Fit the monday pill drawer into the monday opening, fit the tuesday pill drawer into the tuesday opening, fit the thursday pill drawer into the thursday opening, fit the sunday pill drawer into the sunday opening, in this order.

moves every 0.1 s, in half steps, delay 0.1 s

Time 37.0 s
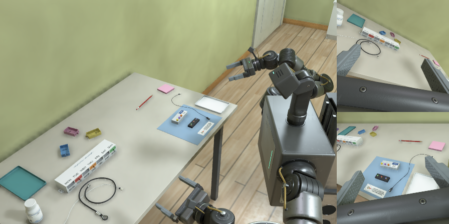C536 R568722636406534504503499600110e683735622 L493723442428510569564470571110e573745348

hold
R500496500 L500496500
R500488500e500490500 L500488500e500490500
R500478500e500478500 L500478500e500478500
R500466500e500466500 L500466500e502466501
R500456500e500456500 L500456500e500456500
R500446500e500446500 L500446500e498446499
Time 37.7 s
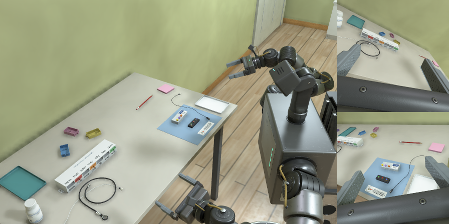C536 R568718636406534504503499600110e683732622 L493719442428510569564470571110e573741348

R500442500e501442503 L500442500e497442498
R500446500e501448503 L500446500e497448498
R500454500e500456500 L500454500e498456499
R500458500e500458500 L500458500e500458500
R500458500e500458500 L500458500e502458501
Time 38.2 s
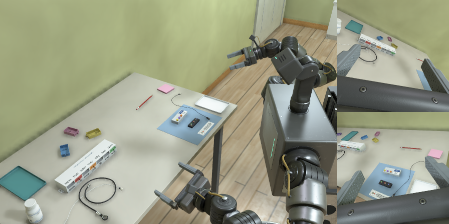C536 R568705636406534504503499600110e683719623 L493706442428510569564470571110e573728348

R500454500e500456500 L500454500e500456500
R500454500e500454500 L502454501e500454500
R500454500e500454500 L500454500e500454500
R500454500e500454500 L500454500e500454500
R500456500e500458500 L500456500e500458500
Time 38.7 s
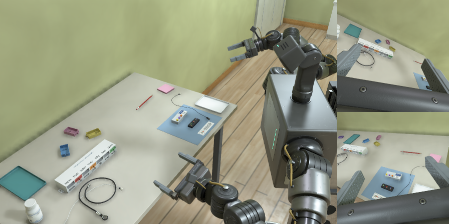C536 R568694636406534504503499600110e683708623 L493695442428510569564470571110e573717348

R500456500e500456500 L500456500e500456500
R500458500e500458500 L500458500e502458501
R500454500e500454500 L500454500e500454500
R500454500e500454500 L500452500e500454500
R500454500e500454500 L500454500e500454500
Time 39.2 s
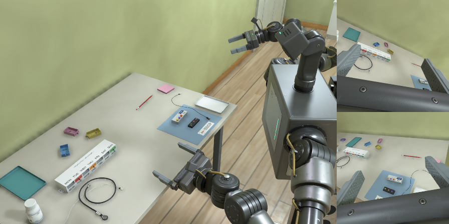C536 R568684636406534504503499600110e683697623 L493684442428510569564470571110e573707348

R500456500e500456500 L500456500e500456500
R500456500e500456500 L500456500e500456500
R500458500e501458498 L500458500e502458501
R500466500e500464496 L500466500e506462501
R500478500 L500478500e506474501
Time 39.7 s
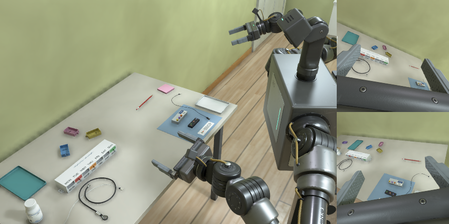C536 R568673636406534504503499600110e683686623 L493673442428510569564470571110e573695348

R500488500 L500488500
hold
R500498500
hold
hold
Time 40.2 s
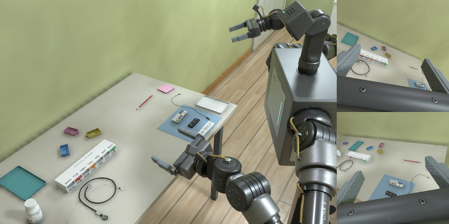C536 R568670636406534504503499600110e683683622 L493670442428510569564470571110e573692348

B500500498
B500500490
B500500476
R502500501 L501500503 B500500462
R503500502 L500500504 B500500451
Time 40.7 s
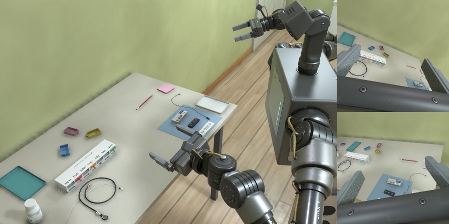C536 R574670638406534508508498600110e687683620 L491670448431510572567470568110e569692350

B500500441
B500500432
R502498501 B500500427
B500500422
B500500420
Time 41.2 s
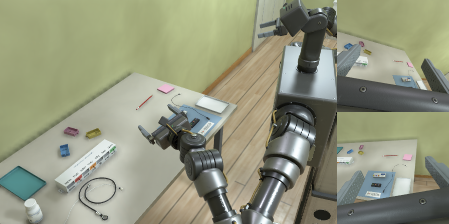C536 R608670646410534529530499595110e712683603 L483670480450510586581470551110e538692365

L501498503 B500500420
B500500425
L500500500 B500500429
B500500438
B500500447
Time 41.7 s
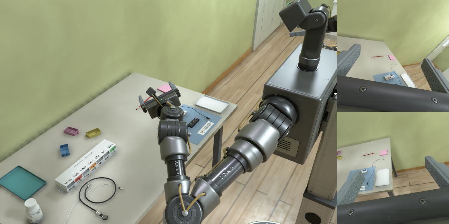C536 R648670645422534552555499584110e737683575 L483670519475510596591470527110e504692394

R498500499 B500500458
L499500497 B500500470
R497500501 B500500484
R496500500 L499500495 B503500494
L499498497 B514500499
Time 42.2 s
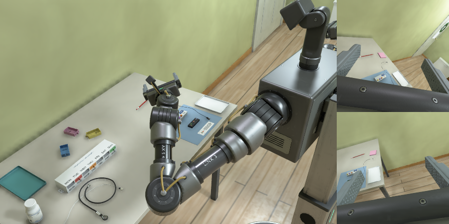C536 R665670641428534561564499577110e746683558 L486670534486510599594470516110e491692411

R497500501 B529500498
B543500497
B553500496
B559500495
B561500494
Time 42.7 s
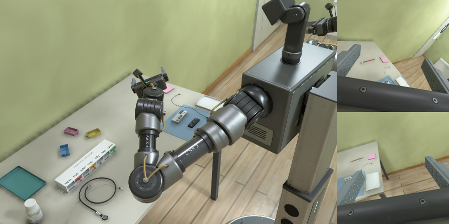C536 R651670654429534562565499576110e735683568 L472670549487510599594470515110e478692423

B560500494
B554500494
B543500495
B531500497
B515500499
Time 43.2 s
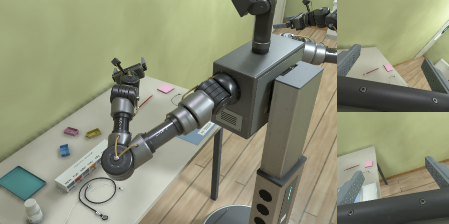C536 R633670672430534563566499575110e715683586 L452671571489510599594470514110e456692445

hold
hold
hold
hold
hold
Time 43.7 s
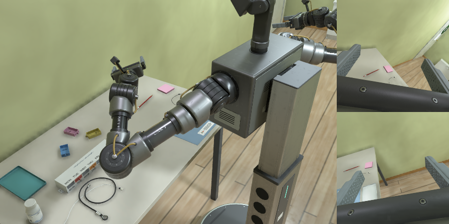C536 R633670672430533563567499575110e712683588 L452670571489510599594470513110e453692448

hold
hold
hold
hold
hold
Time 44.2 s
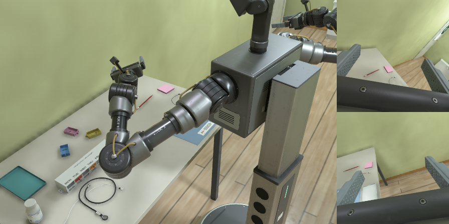C536 R633670672430534563566499575110e712683588 L452670571489510599594470513110e453692448

L490516489497498501460
L482534475497496501460
L470558456492490502460
L463574445486484503460
L454586437482480503460
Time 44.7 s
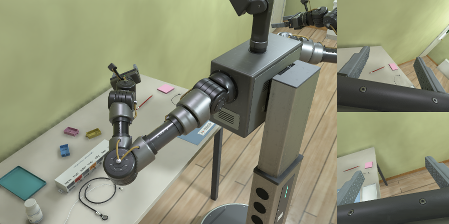C536 R633670672430534563566499575110e712683588 L447678566485514598594471518073e457693442

L450592435480478502460
L450594435480478502471
L450594435480476502500
L451594434480476502500
L450594432479476499500
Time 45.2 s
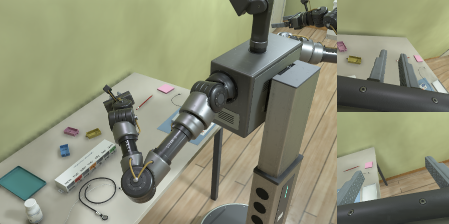C536 R633670672430534563566499575110e712683588 L436700550467528590589478539022e471703432

L450594432479478499500
L451592434479478499500
L452594432479478497500
L452592432479478497500
L451592434479476497500
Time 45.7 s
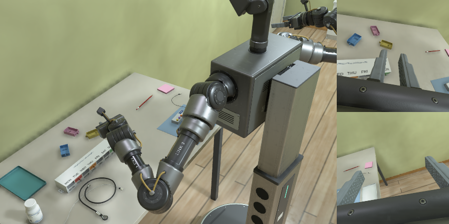C536 R633670672430534563566499575110e712683588 L424722533453543577580485558022e484712428

L453592435480476495500
L454594433480476495500
L454594433480478495500
L453594435481478493500
L452590436483478494500
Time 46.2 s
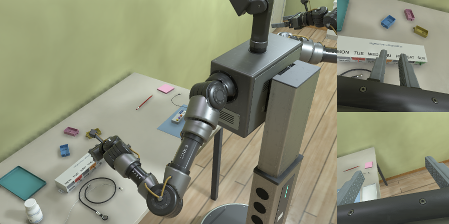C536 R633670672430534563566499575110e712683588 L412745517442556559568493573022e491718428

L453590442483478494500
L457584451485480493500
L464568467489486496500
L475546483
L487524495497498498500
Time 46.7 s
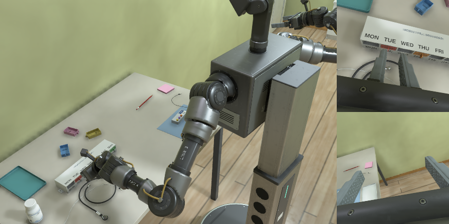C536 R633670672430534563566499575110e712683588 L402765506437565543556500583022e492723432

L496508500498498499500
hold
hold
hold
L495514501
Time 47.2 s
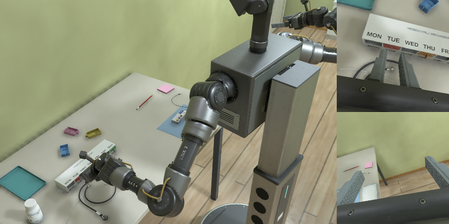C536 R633670673430534563566499575110e712683588 L401767505437566541555500583022e491724433

L490530505499500497500
L485548510495500492500
L481554512493500489500
L480548514493500491500
L480534514496500495500
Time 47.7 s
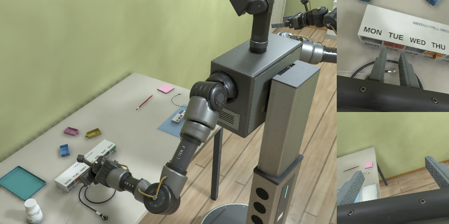C536 R633670672430534563566499575110e712683588 L398776507441570539555500583022e488726437

L481518512
L485506510e489508519
L491500507e493506512
L496500502e497504505
Le499500502
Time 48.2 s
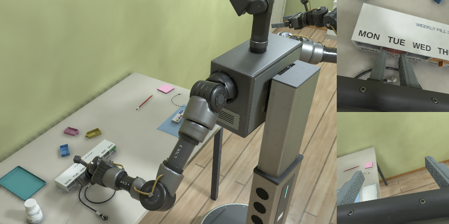C536 R633670672430534563566499575110e712683588 L394779510441571539555500583022e484728442

L500500500
L500500500500500500478
hold
hold
hold
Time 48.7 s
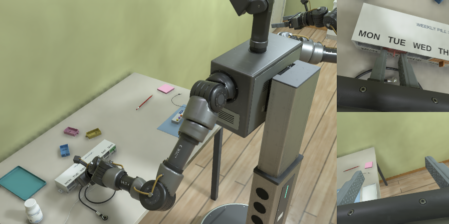C536 R633670672430534563566499575110e712683588 L394779510441571539555500583014e484728442

hold
hold
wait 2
L507500497
L514498492
L527498481
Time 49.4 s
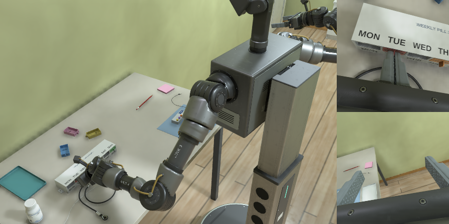C536 R633670673430534563566499575110e712683588 L394779510441571539555500583001e484728442

L541498471
L554500465
L560500462e555494458
L554500465e554496465
L544500470
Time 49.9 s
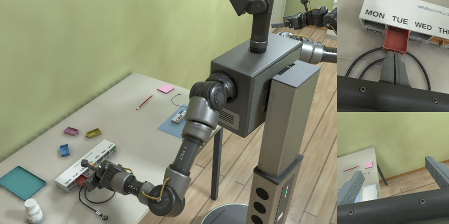C536 R633670672430534563566499575110e712683588 L403779504441571538555500583001e493726434

L529496475
L516494477502500501500
L499494471
L486496466
L476498462
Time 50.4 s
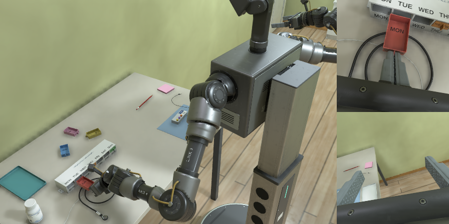C536 R633670673430534563566499575110e712683588 L411778496441571539555500583001e501724428

L472502465
L474506477
L477508491
L483506501
L487502506
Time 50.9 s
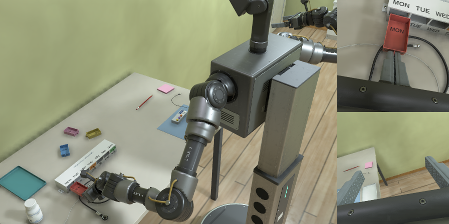C536 R633670672430534563566499575110e712683588 L405779489441571539555500583001e498722427

L492500505
hold
hold
hold
L499500502
L495500504
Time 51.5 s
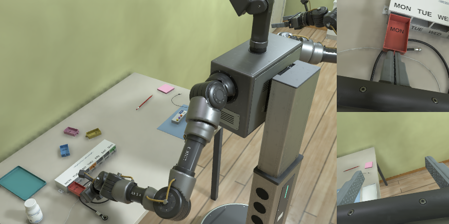C536 R633670672430534563566499575110e712683588 L403779490441571539555500583001e496722428

L491500507
L488500509
L484500511
L477500514
L469500521
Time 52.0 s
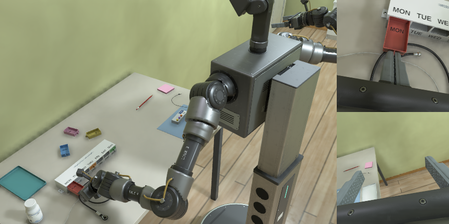C536 R633670672430534563566499575110e712683588 L401779492441571539555500583001e494722430

L459500526e465512531
L456500530
L456500530
L465500523
L474500517
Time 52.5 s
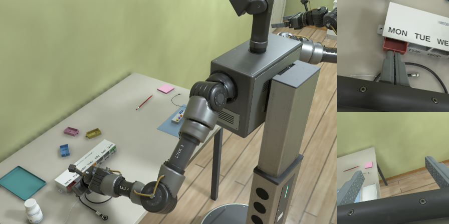C536 R633670673430534563566499575110e712683588 L391779499441570539555500583001e486724436

L484500511
L490500505
L493500503
hold
hold
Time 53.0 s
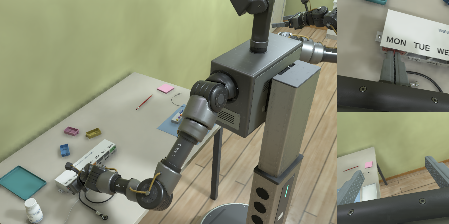C536 R633670672430534563566499575110e712683588 L388779500441571539555500583001e482724440

hold
L499502502500500500500
hold
hold
hold
L499500502500500500521
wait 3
L500502500
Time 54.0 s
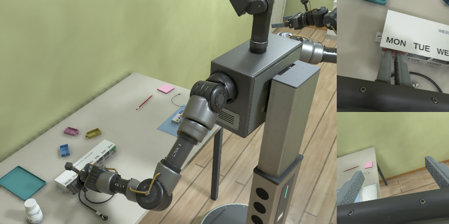C536 R633670672430534563566499575110e712683588 L388779501441571539555500583014e481724440

hold
L501500498
L508498495
L514498492
L521498492498500499500
L529500501498500496500
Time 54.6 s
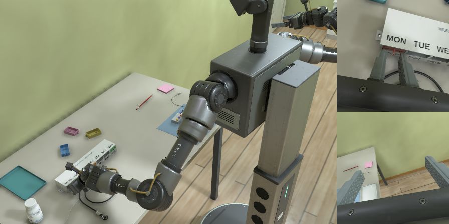C536 R633670673430534563566499575110e712683588 L389779500441571539555500583022e483724439

L537500520
L544500543
L550500565
L552498577e515534525
L553500583e515540533
